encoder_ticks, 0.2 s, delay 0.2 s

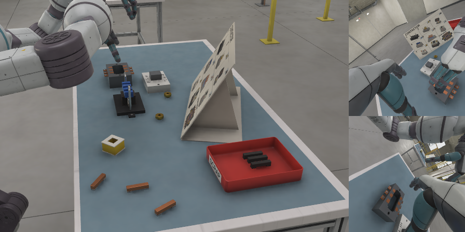R joints 138 -6 -86 97 82 -51 -9, 509 451 141, 39 16 -90, -37 93 1, 119, tips 21 -32 142, 30 147 143, 6 147 144. L joints 25 71 63 115 84 -108 8, 465 627 240, 0 0 -100, -100 0 0, 119, tips 21 14 152, 30 -130 154, 6 -130 154. Torso joints 288. Base. Camera 949 -972 676, -13 86 -49, 99 15 0
3614,1974,1071,3157,2983,1468,1950,119,21,-32,142,30,147,143,6,147,144,2333,2850,2764,3361,3000,824,2141,119,21,14,152,30,-130,154,6,-130,154,288,0,0,2048

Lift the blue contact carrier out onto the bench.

3625,1997,1067,3187,2924,1446,2114,119,21,-19,149,30,131,153,6,131,154,2333,2851,2764,3361,3000,824,2142,119,21,13,152,30,-130,154,6,-130,154,288,0,0,2048
